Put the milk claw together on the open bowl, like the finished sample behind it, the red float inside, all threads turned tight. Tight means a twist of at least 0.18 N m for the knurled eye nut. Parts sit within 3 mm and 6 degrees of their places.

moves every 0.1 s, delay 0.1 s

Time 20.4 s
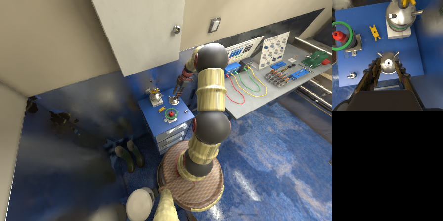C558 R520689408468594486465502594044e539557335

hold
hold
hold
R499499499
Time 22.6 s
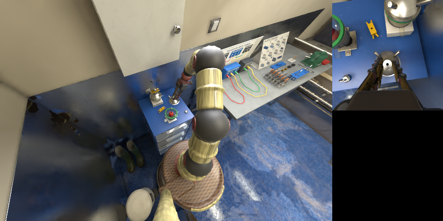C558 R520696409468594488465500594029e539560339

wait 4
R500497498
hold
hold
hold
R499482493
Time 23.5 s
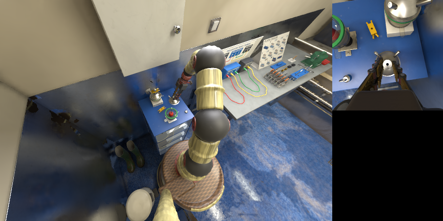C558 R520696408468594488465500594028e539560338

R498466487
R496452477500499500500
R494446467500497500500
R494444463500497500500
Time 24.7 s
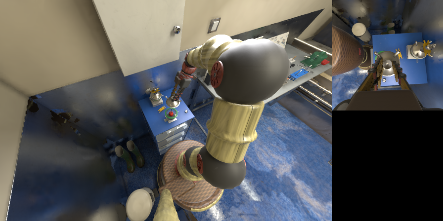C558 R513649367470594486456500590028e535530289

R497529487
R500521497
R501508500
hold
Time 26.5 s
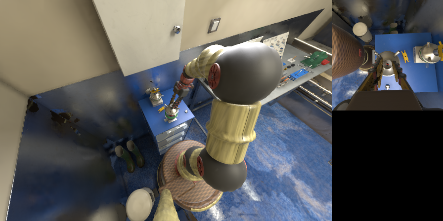C558 R511662362469594485455500589028e535532290

R500521499
R501521499
R501517499
R501512498500500500513
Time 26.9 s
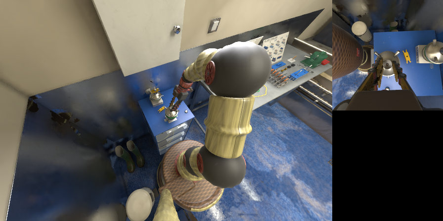C558 R511670362469594484454500589028e535535295

R500507499
R500502499
hold
hold
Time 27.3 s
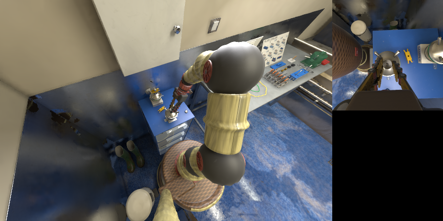C558 R511674362469594484454500589028e535536297

R501499499
hold
hold
hold
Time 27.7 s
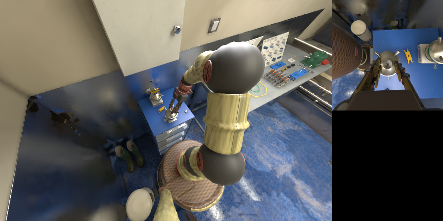C558 R511675362469594484454500589041e535536298

R496487497
R489476494500499499500
R473473488502498498500
R458480483503497496500
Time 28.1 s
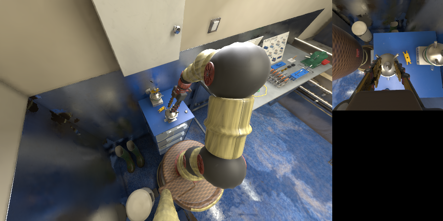C558 R508669360470594484454500589041e534535294

R449492482504495495500
R446503486505494494500
R447516493505494494500
R452524502505494494497
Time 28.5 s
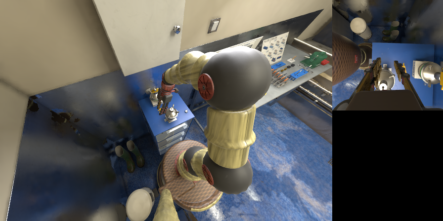C558 R487667355480597489447499585041e529532287

R465533514505493493500
R481538526505493493500
R501539535505493494500
R518536540505494494500
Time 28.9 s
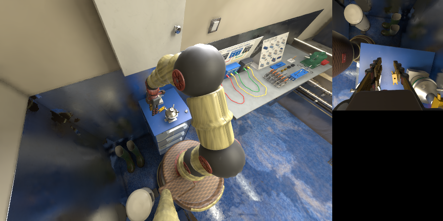C558 R474681362492600494439500579038e518538299

R530530540505495495500
R535526537504496495500
R533522530503497497500
R526517522
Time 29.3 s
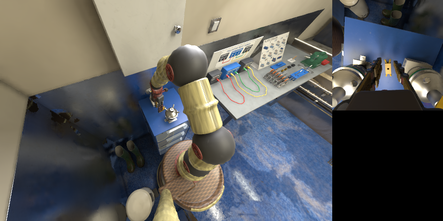C558 R485694378500600498433501575038e514546313

R516509512
hold
hold
hold
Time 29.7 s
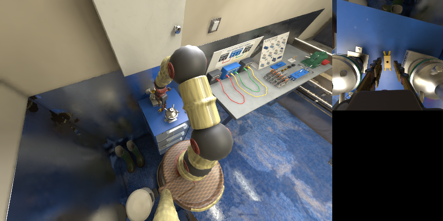C558 R490698382500600499433500574038e516549318

R502507500
R503515500
R502517500500501500500
R501512499500501500481
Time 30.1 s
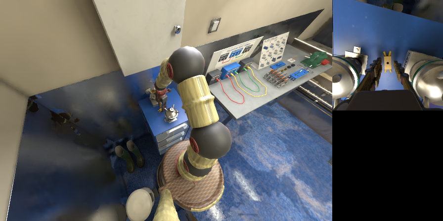C558 R491702382500600499433501574038e515550320

R501506499
R501502499
hold
R501499499
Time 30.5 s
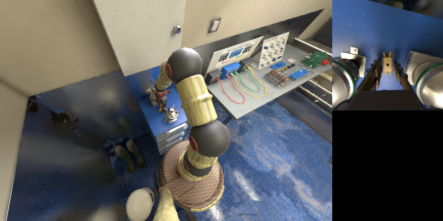C558 R491705382500600499433501575031e514552322

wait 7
R501499499
hold
hold
R498487495
R494474491500501500500
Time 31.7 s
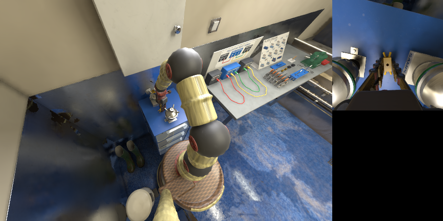C558 R491705382500600500433500575024e514552322

R489460485501503500500
R486453480500505500500
R486449477499506500500
R489449477499507500500
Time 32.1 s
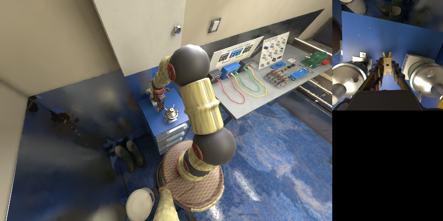C558 R487691376500600501437500577024e516544310

R497449477499508500500
R508450478499508500500
R522454481499508500500
R536462484499507500500
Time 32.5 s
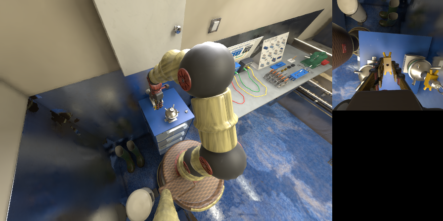C558 R485670367500600501445500584024e522534294

R547474489499506500500
R552486492499506500500
R545497495499504499500
R533504496
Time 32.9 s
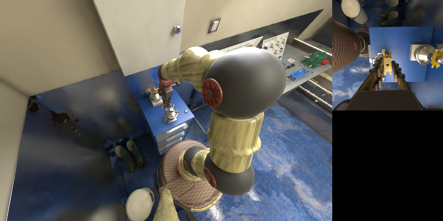C558 R502659362499600500454500589024e531530281

R518506498
R507504499
hold
hold
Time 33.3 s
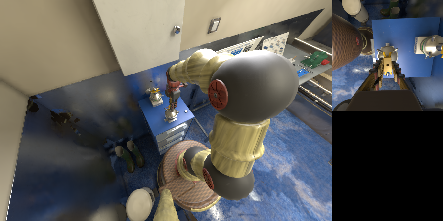C558 R510661361500600499455501589024e532530280

hold
R501501499500501500500
R501504500
R501505500
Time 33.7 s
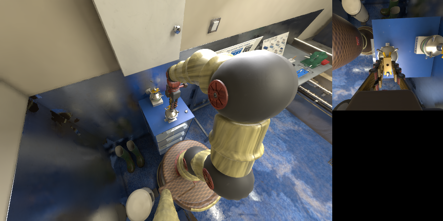C558 R510661361501600500455501589024e532530280

R501505500
R501506499
R501507499
R501504499
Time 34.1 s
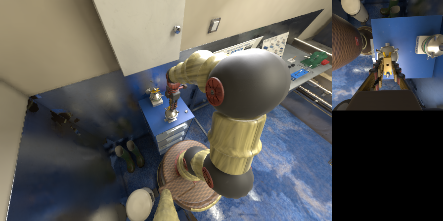C558 R510664361501600499455501589024e531531282

hold
hold
R501499499
R501502500
R501506500
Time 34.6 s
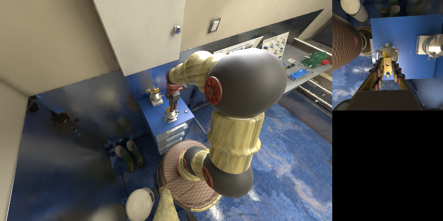C558 R510665361501600499455501589024e531531282

R500509500500500500513
R500508499
R501504499
hold
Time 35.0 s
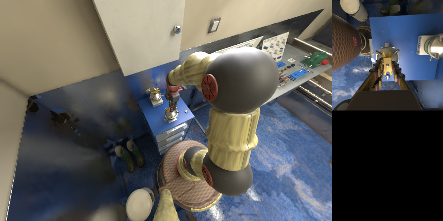C558 R510669361501600499455501589024e531532285

hold
hold
hold
hold
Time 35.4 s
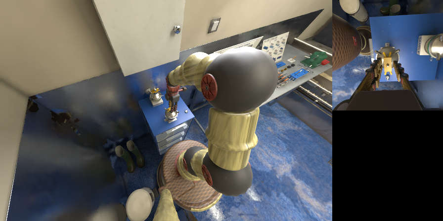C558 R510669362501600499455501589037e531532285

hold
R506487502501499500500
R514477506501496500500
R530478513500490500500
R544488520499483500500
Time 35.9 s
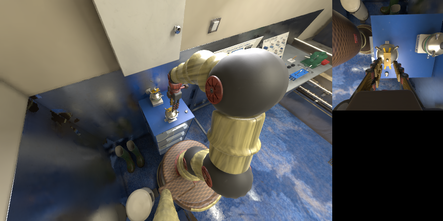C558 R514664363501600500451500587037e532531282

R551502524499478500500
R551515523500475500503
R545529517501473499500
R538539512501473499500
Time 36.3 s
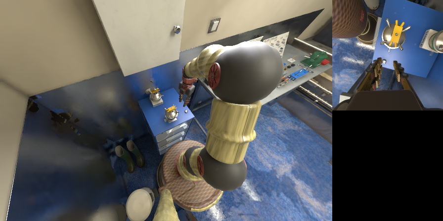C558 R534666373499600499426500567037e535532289

R527548507501476499500
R517551504501480499500
R508544501501486499500
R503532500501492499500
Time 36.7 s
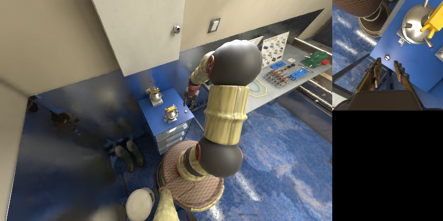C558 R544687376499600499408500540040e538539304

R501517498
R500505498
hold
hold
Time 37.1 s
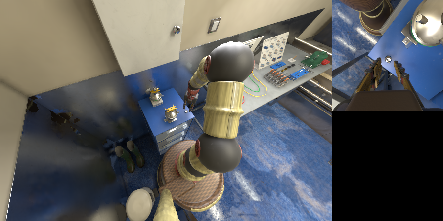C558 R545693376500600500407500536040e539542310

hold
hold
R499499499
R498498499
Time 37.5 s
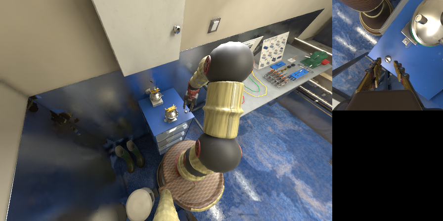C558 R545693376500600500407500536040e539542310

hold
hold
hold
R499506499
R499514498
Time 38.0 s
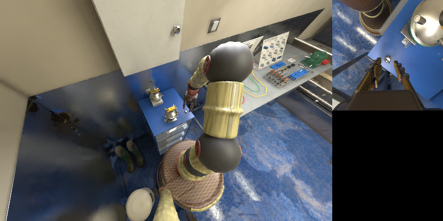C558 R544693376500600500407500536040e539542310

R499520498
R499520499
R500516499
R500511499500500500482
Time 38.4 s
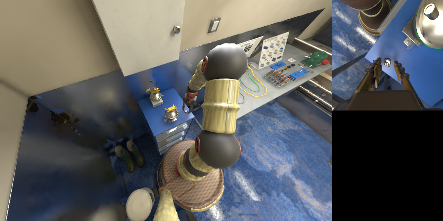C558 R544701376500600500407500536040e539546315

R500506499
R500502499
hold
hold
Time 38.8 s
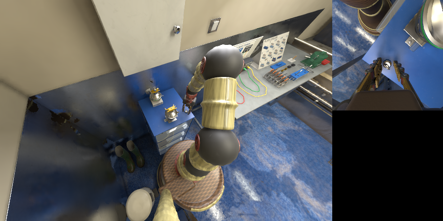C558 R544705376500600499407500536035e539548318

hold
hold
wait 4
R499498498
hold
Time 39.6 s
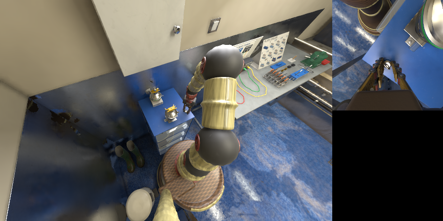C558 R544705376500600499407500536025e540548318

hold
R500498499
hold
R500496499
R500485499500499500500
R499471498500497500500
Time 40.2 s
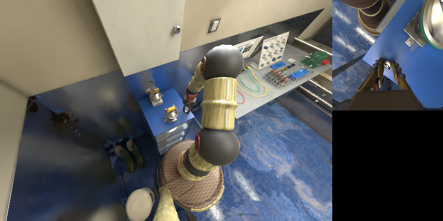C558 R544705376500600499407500536025e539548318

R496453497500495500500
R492442495500492500500
R486437494500489500500
R479440492499488500500
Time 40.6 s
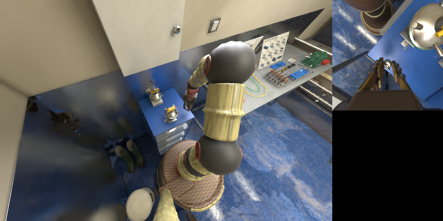C558 R542687375500600500404500529025e538540305

R469446487499488500500
R460454482499488500500
R452465476499489501500
R449475475499490501500
